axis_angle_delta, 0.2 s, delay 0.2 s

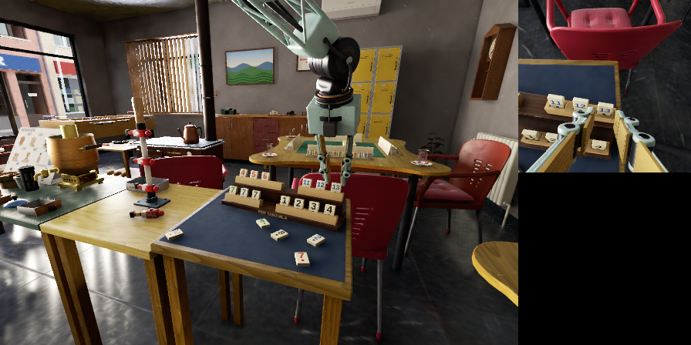R 972 -697 148, 37 -7 -93, -15 -99 2, 35. Base. Camera 238 -716 370, 90 33 -29, 34 -94 -1

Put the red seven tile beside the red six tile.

position: -8.3 2.5 -0.1; rotation: -0.05 0.86 0.51 18.0; gripper: 4.2
